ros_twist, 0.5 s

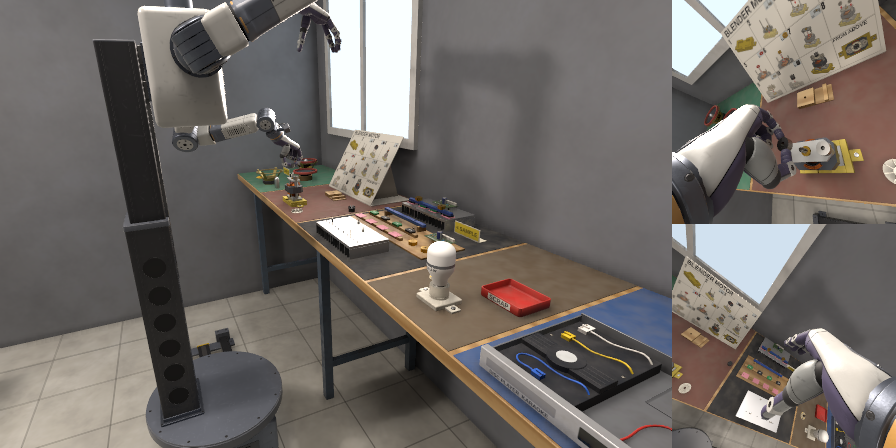R 449 47 1373, 0 0 -100, 100 0 0, 96, tips 15 -12 123, 21 106 124, 4 106 125, -13 107 122, -28 104 102. L 435 352 952, -1 2 -100, -93 -37 1, 8, tips 18 -31 106, 18 -63 107, 7 -45 62, -10 -42 56, -22 -42 51. Camera -48 -1209 1237, 38 87 -31, 91 -40 -3

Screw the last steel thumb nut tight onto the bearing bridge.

right_twist: {linear: {x: 0.000, y: 0.000, z: 0.000}, angular: {x: 0.00, y: 0.00, z: 0.00}}
right_gripper: {position: 0.096}
right_thumb: {thumb_x: 0.000, thumb_y: 0.000, thumb_z: 0.000}
right_index: {index_x: 0.000, index_y: 0.000, index_z: 0.000}
right_middle: {middle_x: 0.000, middle_y: 0.000, middle_z: 0.000}
right_ring: {ring_x: 0.000, ring_y: 0.000, ring_z: 0.000}
right_little: {little_x: 0.000, little_y: 0.000, little_z: 0.000}
left_twist: {linear: {x: -0.004, y: 0.028, z: -0.046}, angular: {x: -0.03, y: -0.01, z: 0.01}}
left_gripper: {position: 0.000}
left_thumb: {thumb_x: 0.000, thumb_y: 0.000, thumb_z: 0.000}
left_index: {index_x: 0.000, index_y: 0.000, index_z: 0.000}
left_middle: {middle_x: 0.000, middle_y: 0.000, middle_z: 0.000}
left_ring: {ring_x: 0.000, ring_y: 0.000, ring_z: 0.000}
left_little: {little_x: 0.000, little_y: 0.000, little_z: 0.000}
